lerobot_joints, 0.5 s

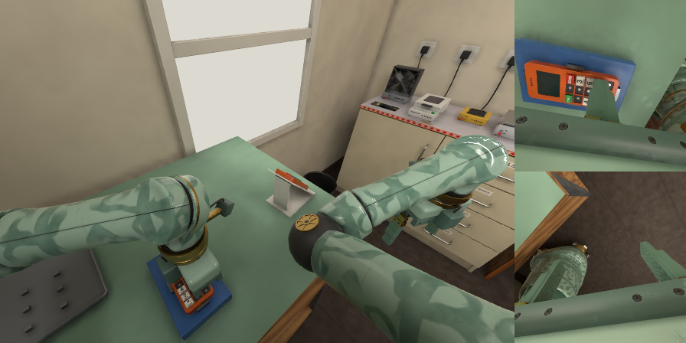R joints 73 -21 67 120 50 149 29, 402 -424 47, 0 0 -100, 2 -100 0, 110. L joints 88 23 -81 120 122 -124 -104, 395 49 55, 0 0 -100, -89 -46 0, 0. Torso joints 218. Base. Camera 204 -18 461, 75 -17 -63, -21 -98 0
{"right_j1.pos": 73.3, "right_j2.pos": -21.0, "right_j3.pos": 66.6, "right_j4.pos": 120.1, "right_j5.pos": 49.6, "right_j6.pos": 148.6, "right_j7.pos": 29.2, "right_grip.pos": 100, "left_j1.pos": 88.3, "left_j2.pos": 22.6, "left_j3.pos": -81.0, "left_j4.pos": 120.5, "left_j5.pos": 122.0, "left_j6.pos": -123.7, "left_j7.pos": -103.9, "left_grip.pos": 0, "t1.pos": 217.8, "forward.pos": 0.0, "left.pos": 0.0, "turn_left.pos": 0.0}

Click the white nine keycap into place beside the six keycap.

{"right_j1.pos": 73.1, "right_j2.pos": -21.0, "right_j3.pos": 66.5, "right_j4.pos": 120.0, "right_j5.pos": 49.7, "right_j6.pos": 148.7, "right_j7.pos": 29.3, "right_grip.pos": 100, "left_j1.pos": 86.5, "left_j2.pos": 22.6, "left_j3.pos": -80.4, "left_j4.pos": 120.3, "left_j5.pos": 121.1, "left_j6.pos": -124.8, "left_j7.pos": -103.7, "left_grip.pos": 0, "t1.pos": 218.3, "forward.pos": -0.1, "left.pos": 0.1, "turn_left.pos": 0.0}
